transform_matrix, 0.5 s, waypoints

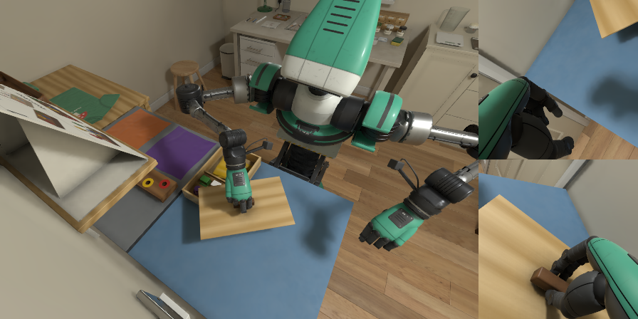R 504 -62 898, 1 -1 -100, 76 65 0, 12, tips 15 33 124, 24 60 126, 6 60 125, -10 42 56, -22 42 51. L 424 298 925, 1 -1 -100, -86 50 -1, 18, tips 15 -24 124, 15 -70 126, 7 -43 74, -10 -40 66, -22 -39 59. Base. Camera 794 120 1534, -53 -35 -77, -52 85 -3
right matrix: -0.650 0.760 0.007 0.504 0.760 0.650 -0.012 -0.062 -0.013 -0.002 -1.000 0.898; gripper: 0.012; thumb: 0.015 0.033 0.124; index: 0.024 0.060 0.126; middle: 0.006 0.060 0.125; ring: -0.010 0.042 0.056; little: -0.022 0.042 0.051
left matrix: -0.504 -0.864 0.009 0.424 -0.864 0.504 -0.008 0.298 0.003 -0.012 -1.000 0.925; gripper: 0.018; thumb: 0.015 -0.024 0.124; index: 0.015 -0.070 0.126; middle: 0.007 -0.043 0.074; ring: -0.010 -0.040 0.066; little: -0.022 -0.039 0.059
base: 0.000 0.000 0.000

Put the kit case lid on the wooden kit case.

right matrix: -0.958 0.287 0.002 0.437 0.287 0.958 -0.004 -0.165 -0.003 -0.003 -1.000 0.899; gripper: 0.000; thumb: 0.019 0.066 0.109; index: 0.021 0.042 0.119; middle: 0.005 0.045 0.117; ring: -0.011 0.042 0.056; little: -0.021 0.042 0.051
left matrix: -0.505 -0.863 0.009 0.423 -0.863 0.505 -0.008 0.298 0.002 -0.012 -1.000 0.926; middle: 0.007 -0.044 0.074; little: -0.021 -0.039 0.059
